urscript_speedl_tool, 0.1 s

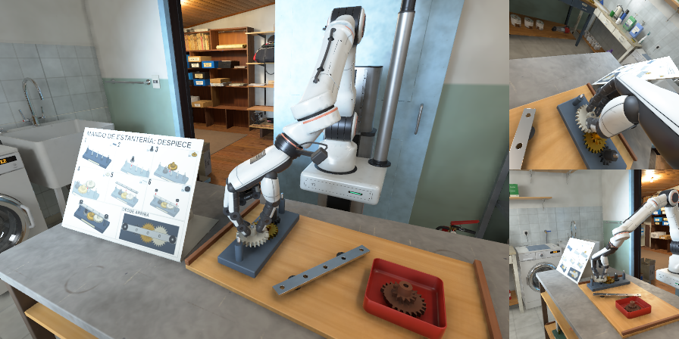R -10 358 515, 0 100 -1, -100 0 -2, 10, tips 21 50 176, 34 81 177, 9 82 177, -15 61 79, -32 59 72. Base. Camera 1306, -1 38 92, 100 2 0

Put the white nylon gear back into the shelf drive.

speedl(in_tool([0.003, 0.001, -0.047, -0.01, 0.01, -0.05]), a=5)
rq_move(255)
set_thumb([0.000, 0.000, 0.000])
set_index([0.000, 0.000, 0.000])
set_middle([0.000, 0.000, 0.000])
set_ring([0.000, 0.000, 0.000])
set_little([0.000, 0.000, 0.000])
set_base([0.000, 0.000, 0.00])
